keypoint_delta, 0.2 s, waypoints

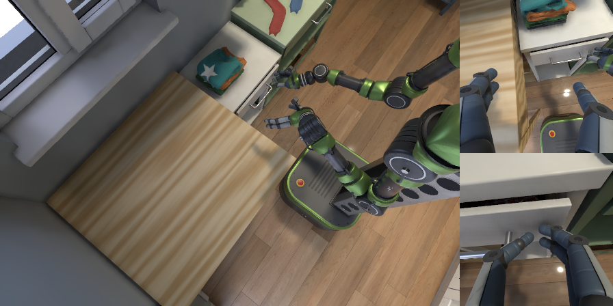R 279 1287 789, -63 60 49, 61 0 79, 7, tips 0 -13 145, 12 12 147, -12 11 147. L 237 1056 479, -53 74 41, 75 18 63, 122, tips 0 70 145, 12 -69 146, -12 -69 146. Base. Camera 1918, 3 96 28, 100 -3 0

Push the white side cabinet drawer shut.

R497501502496497498501497505t500500500i500503502m500500500 L500500500503501503496499497t500500500i500500500m500501500 B500500500
